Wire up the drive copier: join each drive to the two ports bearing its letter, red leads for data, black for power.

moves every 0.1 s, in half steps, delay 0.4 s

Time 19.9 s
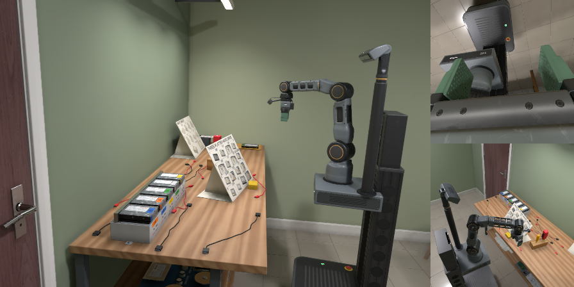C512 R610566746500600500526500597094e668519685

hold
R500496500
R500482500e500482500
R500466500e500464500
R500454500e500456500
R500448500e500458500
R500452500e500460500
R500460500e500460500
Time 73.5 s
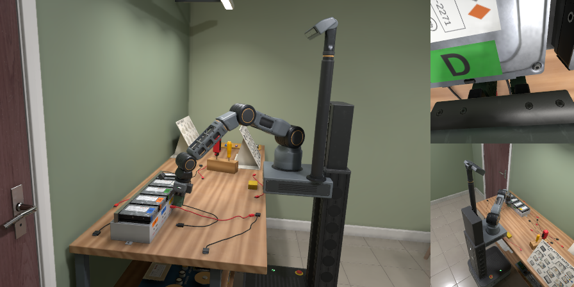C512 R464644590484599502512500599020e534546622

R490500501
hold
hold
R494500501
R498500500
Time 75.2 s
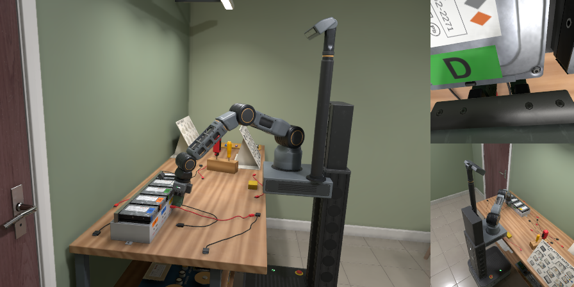C512 R464644590482598502512501599022e534546622

R502482500
R510462499500500500503
R520440498500498500500
R531428514500490500500
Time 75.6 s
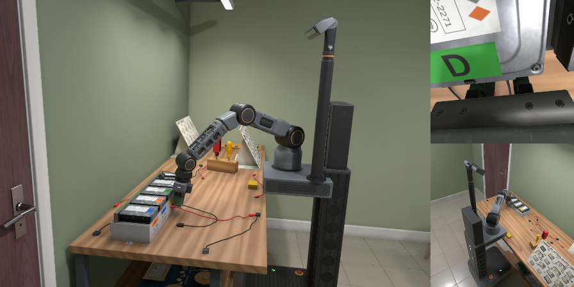C512 R465644590483599502512500599025e534545622

R539432545500480500500
R539452579500470500500
R532480604500462500500
R525502616500458498500
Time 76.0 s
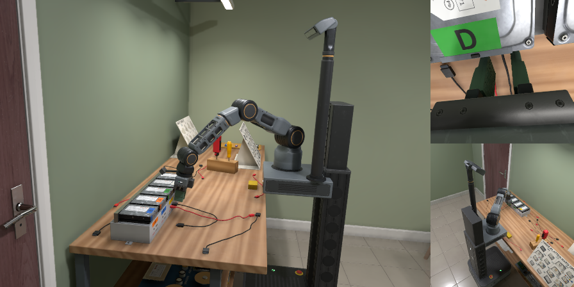C512 R468634590483599501511501599027e539535624

R521510617500454498500
R521510615500450500500
R521510615500448500500
R519510615502446500500
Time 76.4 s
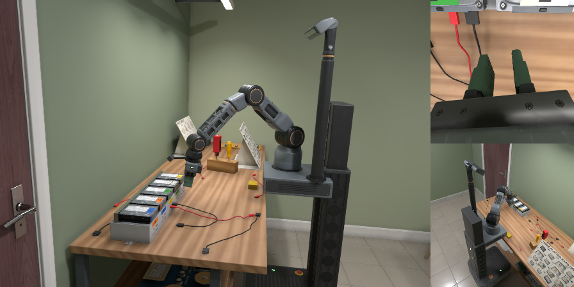C512 R475626609483598497486501599028e544521636

R517510613502446500500
R517508613500444500500
R517508613500444500500
R515508614502444500500
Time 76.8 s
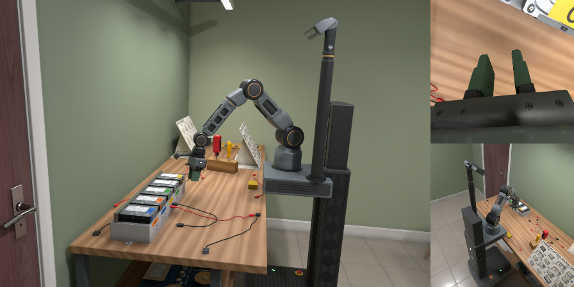C512 R480628634485598491451501587028e545517649

R513506614502444500500
R513504614500446500500
R511504616500448500500
R507504618502450500500
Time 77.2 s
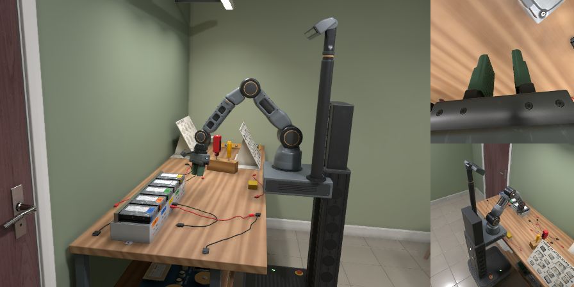C512 R483630659490598485420501560028e544518663

R507504620502452500500
R504506621500456500500
R505510619500460500500
R505526601502468500500
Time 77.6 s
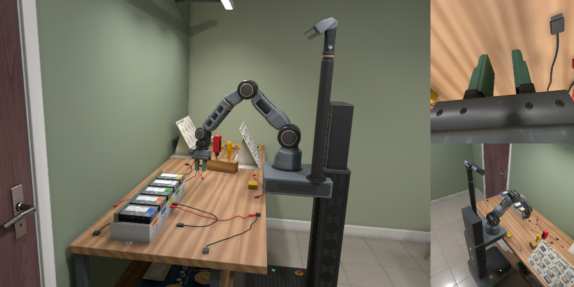C512 R486631685496598482403500524028e543522676

R502546571502478500500
R500552538500488500500
R500542514
R500526502
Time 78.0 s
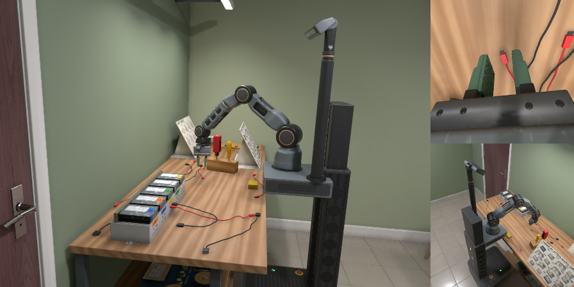C512 R487633711502598482400500492028e542530689

R500510498502500500500
hold
hold
hold
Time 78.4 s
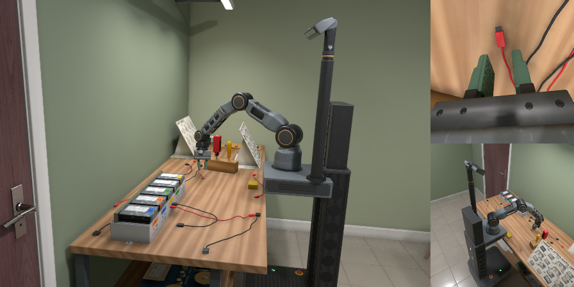C512 R487642719503598482401500484028e539538693

R500504498500500500493
R500510498
R503522494500502500500
R503530494500504502500
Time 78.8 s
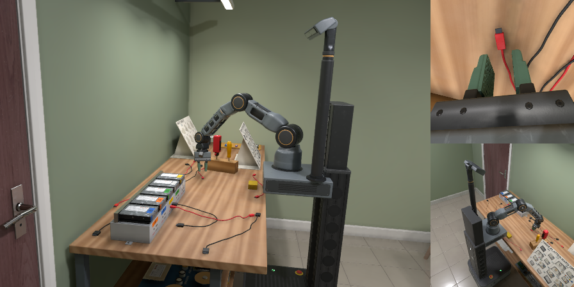C512 R487643718503598483401500484028e539537693

R503532494
R502530496
R500524498
R498516500
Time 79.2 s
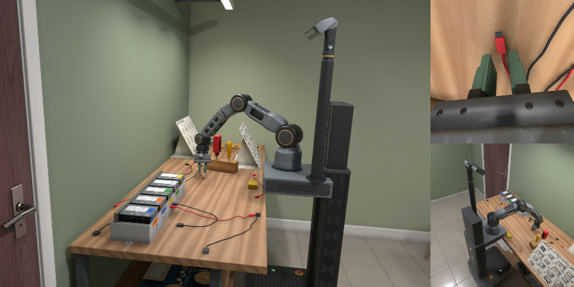C512 R488647717503598482401500485021e538539693

hold
R500504500500500500479
hold
hold
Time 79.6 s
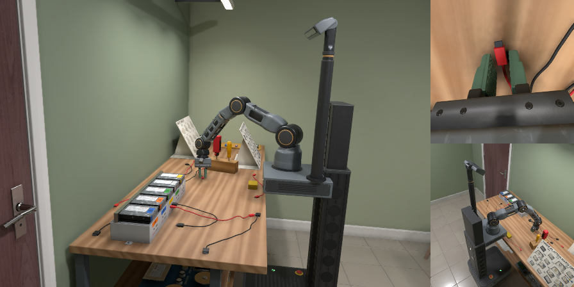C512 R488652717502598482401500486021e537543694

hold
hold
hold
hold
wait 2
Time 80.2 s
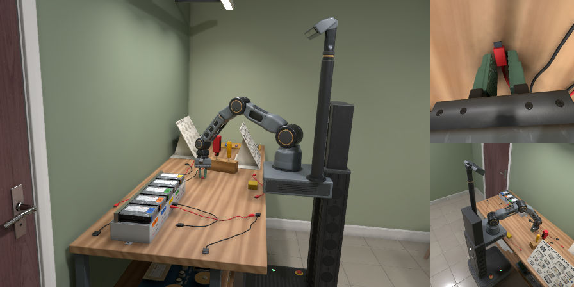C512 R488652717502598483401499485013e537543694

hold
R500492498
R495480493
R482464478
R468452460500502500500
R456442445500508498500
R447438432500518500500
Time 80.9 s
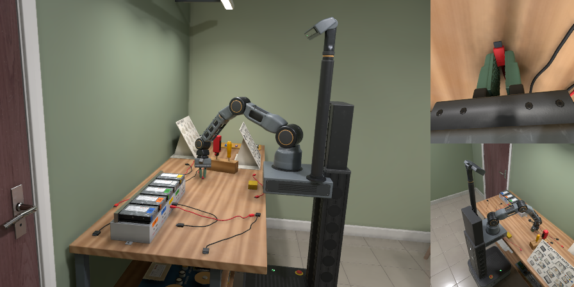C512 R488651717502598482401500486012e537541693

R448440424500528500500
R450442422500534500500
R453444420500540500500
R457446417500544500500
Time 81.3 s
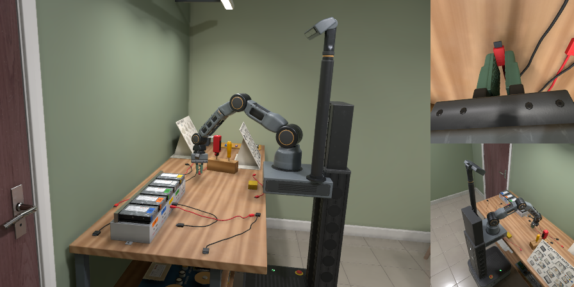C512 R480640707502598483400500490012e536535685

R465452416500548500500
R472456410500550500500
R485464406500552500500
R499472403500554500500
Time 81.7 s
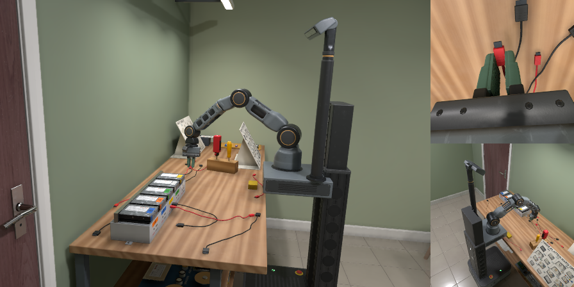C512 R469627689497599483402500518012e537529675

R513480403500554500500
R523490404500554500500
R531498405500556500500
R535502405500556498500
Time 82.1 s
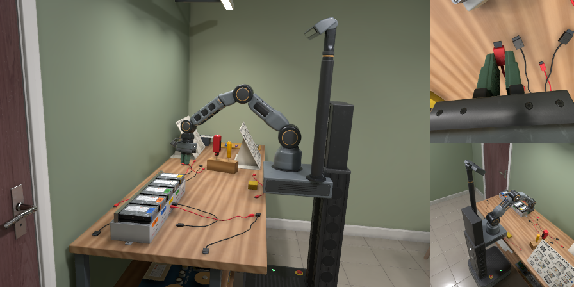C512 R465619669491599486415500553012e540522664

R537508406500554498500
R537514408500552500500
R537520406498550500500
R537524408498548500500
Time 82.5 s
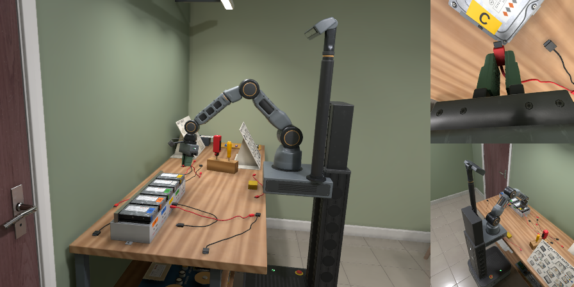C512 R470617648486599492445499583012e546516653

R533534407500546498500
R526546410500540498500
R508564428498534500500
R489580452498528500500
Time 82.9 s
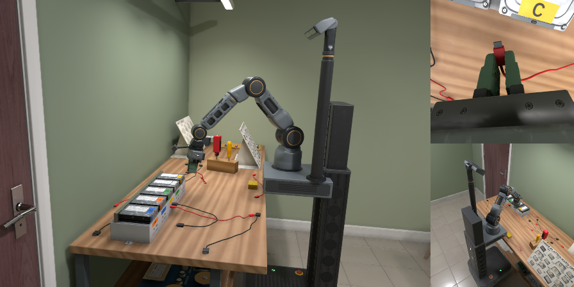C512 R478620627484599497480500598012e549516642

R470578479500518500500
R460564497
R463536508
R471512507
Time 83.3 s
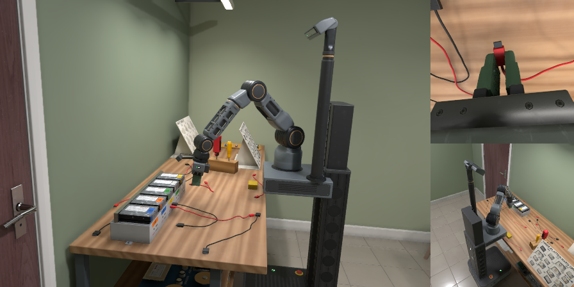C512 R482632610485599502508499600012e543525632

R483500504
R492498503
R496498502
hold
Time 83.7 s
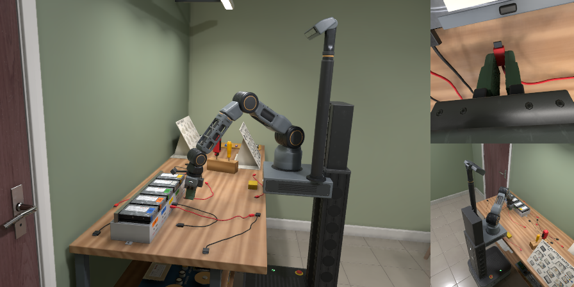C512 R475644609485599503513499599012e537534630

hold
R496502500500500502500
R490502501500498504500
R486502502
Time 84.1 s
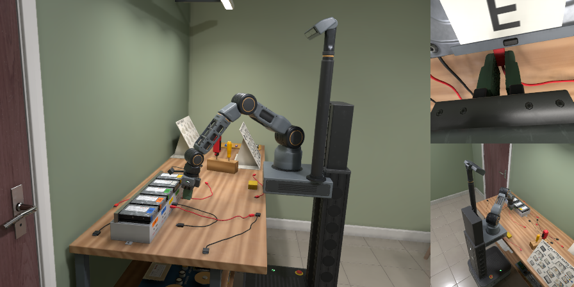C512 R473644609485599503513499599012e536534630

R486500502
R488500503
R488500503
R490500501
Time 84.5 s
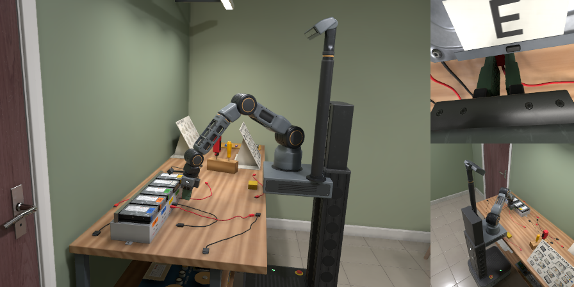C512 R471644609483599502512500599012e536535630

R490500501
R488500501
R486500502
hold
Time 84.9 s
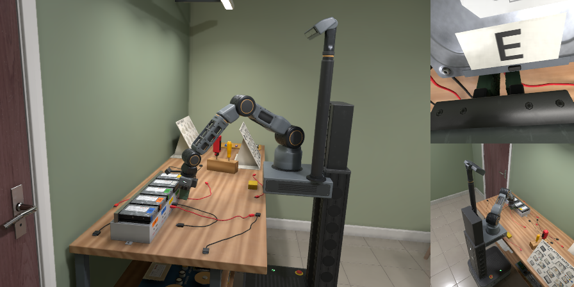C512 R468644609483599502512500599012e535537631

hold
hold
R486500500
R482500502
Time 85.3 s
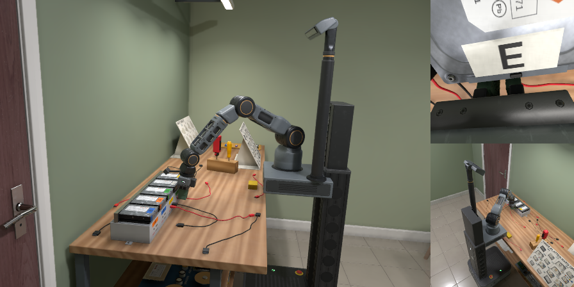C512 R467644610484599502512500599012e534538631

R482500502
hold
hold
R492500501
R496500500
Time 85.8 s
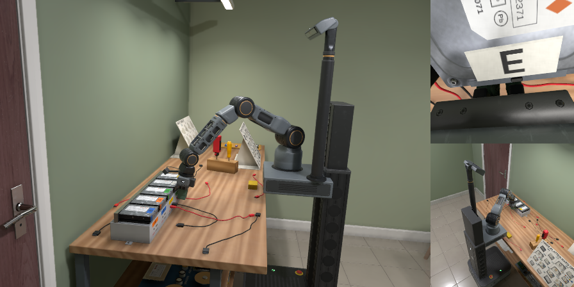C512 R467644610484599503513499599012e533538631

R500500498
R504500498
hold
hold
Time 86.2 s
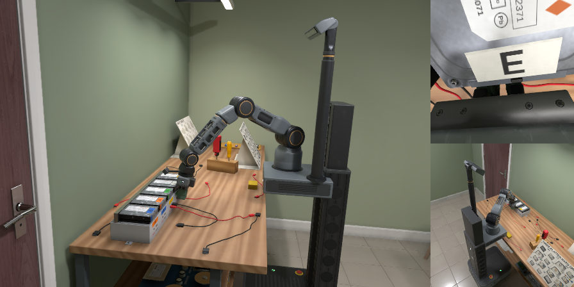C512 R467644610484599502513500599012e534538631

R504500498500500500510
R504500498500500500505
hold
hold
hold
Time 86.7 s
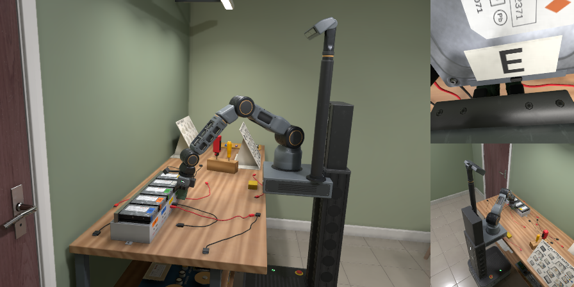C512 R467644610483598502512500599012e534537631

hold
R500498502
R502490502
R504478500500500500520
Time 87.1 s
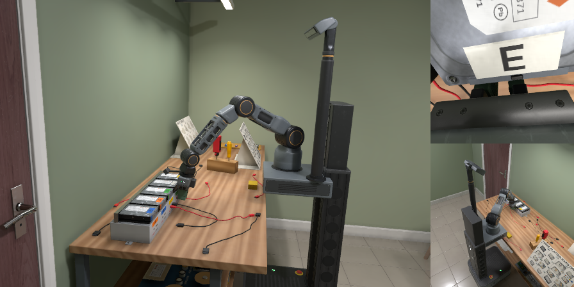C512 R467644609483598502512500599017e534537631

R510456499500496500500
R518436500500492500500
R525420511500480500500
R527416529500466500500
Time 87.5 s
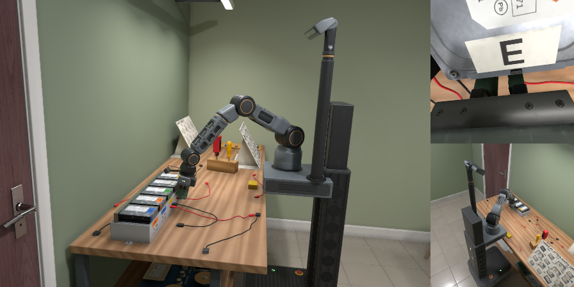C512 R468642609483598502512500599017e535536631

R519438563500458498500
R510468592500454498500
R500490605500450500500
R498498606500446500500
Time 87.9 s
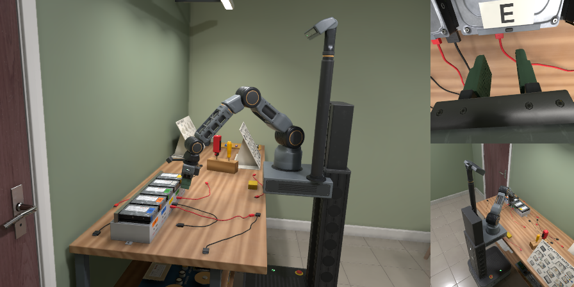C512 R473625612482598500497500600037e543523635

R496504604500442500500
R494506604500442500500
R496506602500442500500
R496506602500442500500
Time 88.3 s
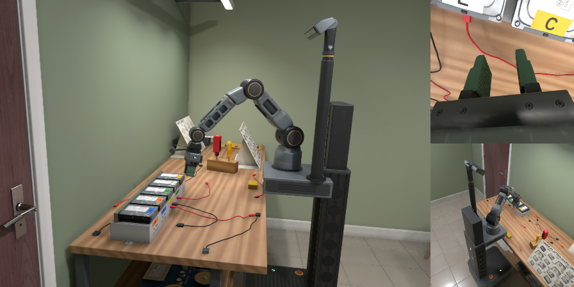C512 R473621634484598493461500592037e545517648

R492508604502444500500
R486508603502446500500
R478510602500448500500
R469516599500452500500
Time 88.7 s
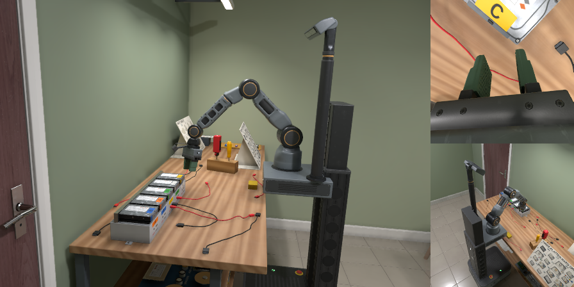C512 R472622656489598486425501566037e543519659

R460536586502456500500
R456558567502464500500
R470570537500478500500
R488570513500490502500
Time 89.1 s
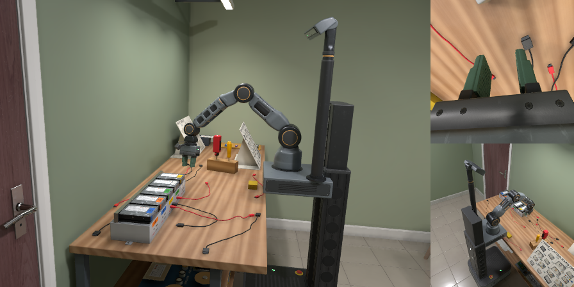C512 R468625679495598483406501533037e537527671

R498550502
R500530500
R500514500
R500506498
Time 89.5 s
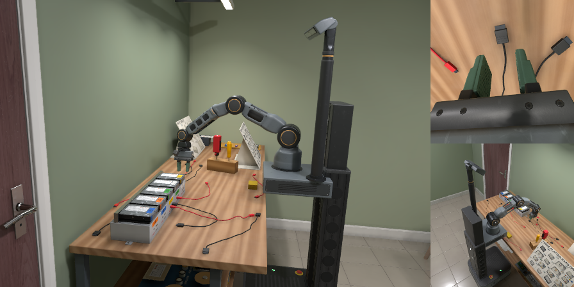C512 R461639689498598482401501515037e529542677

hold
hold
R500504500500500500494
R500510498
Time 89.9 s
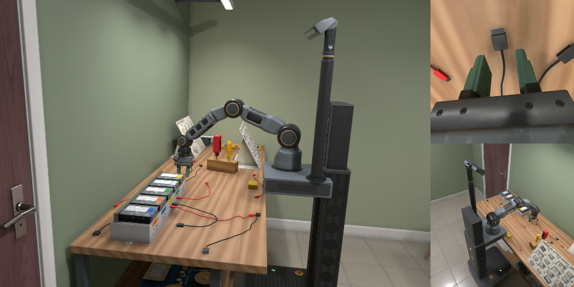C512 R461643689497598482401500515037e528544677

R500520496
R503528494502500500500
R502532496
R502530498
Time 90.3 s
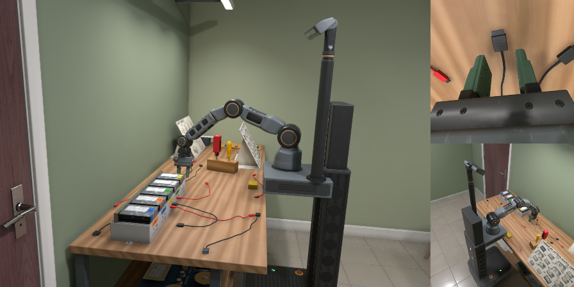C512 R461644688497598482401500515036e528545677

R500522500
R500514500
hold
R500502500
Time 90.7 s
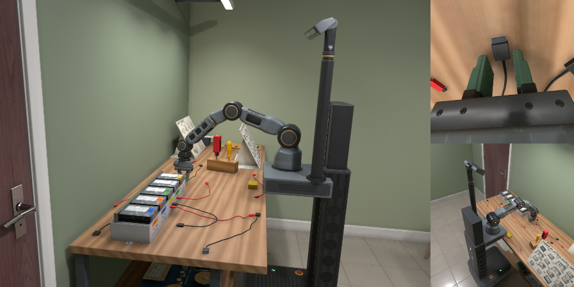C512 R462651687497599483401500515031e527549677

R500502500500500498469
hold
hold
hold
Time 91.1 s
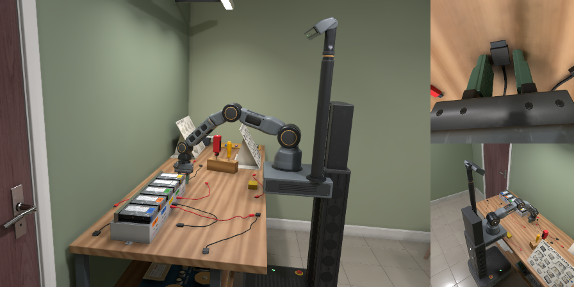C512 R462652687497599483401500515031e526550677

hold
hold
hold
hold
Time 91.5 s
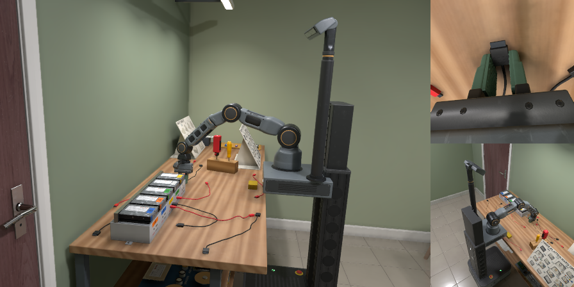C512 R461652687498599484401500515020e526550677

R500492498
R500478496
R497454490
R496436481500502500500
R493420469500508500500
R491412457500516500500
R490414445500528500500
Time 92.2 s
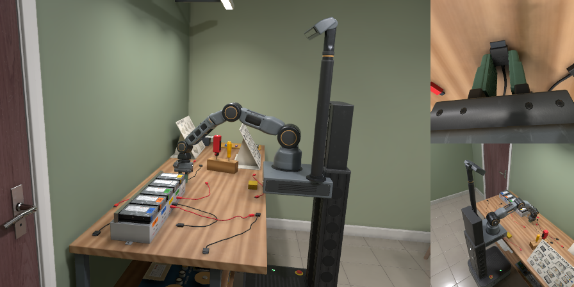C512 R462649687498599483401500515020e527547676

R492422433498538500500
R494434425498544500500
R499446417500550500500
R512462415500552500500
